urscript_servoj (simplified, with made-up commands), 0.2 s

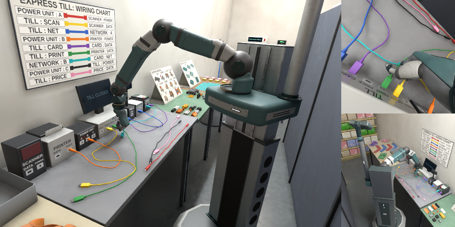R joints 47 64 83 33 -164, 433 -440 839, 27 -54 -80, -36 71 -60, 0, tips 53 53 113, 20 45 119, 5 37 70. Torso joints 752. Base. Camera 757 590 1343, -51 -78 -36, -85 53 5
servoj([0.8274, 1.1173, 1.4438, 0.5773, -2.8689])
rq_move(255)
set_thumb([0.053, 0.053, 0.113])
set_index([0.020, 0.045, 0.119])
set_middle([0.005, 0.037, 0.070])
set_torso([0.752])
set_base([0.000, 0.000, 0.0000])

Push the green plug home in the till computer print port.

servoj([0.8287, 1.1278, 1.4197, 0.5908, -2.8703])
set_index([0.020, 0.044, 0.119])
set_base([0.000, 0.000, -0.0002])
